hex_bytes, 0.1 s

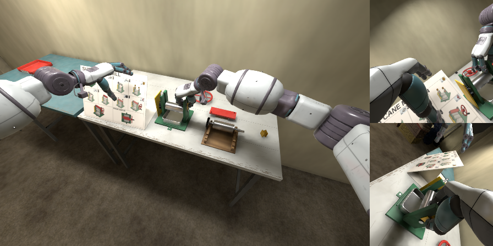R 6 527 618, 7 95 30, -94 -4 33, 17, tips 22 37 153, 33 74 155, 9 75 154. L -307 397 607, 28 85 45, -45 53 -72, 119, tips 21 14 152, 33 -130 153, 9 -130 155. Base. Head 0 48. Camera 660, 0 74 67, 100 0 0

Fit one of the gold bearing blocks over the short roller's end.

80680380B800800800FB27F379A82681484B81C80082681A8007D87BF8008008001278007CD8008008338007F982D7FA800800800800800
